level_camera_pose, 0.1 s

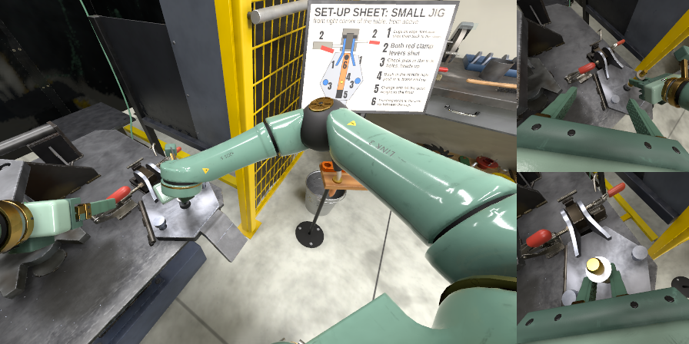R -237 453 367, -40 78 48, 77 1 63, 21. L -344 323 218, -9 71 70, 99 0 12, 90. Base. Head -24 46. Camera 558, 0 72 70, 100 0 0
R441613342460578548577501563021 L414581304491571570599500512090 B500500500 E500500

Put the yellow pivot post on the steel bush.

R441614342460578548577501563011
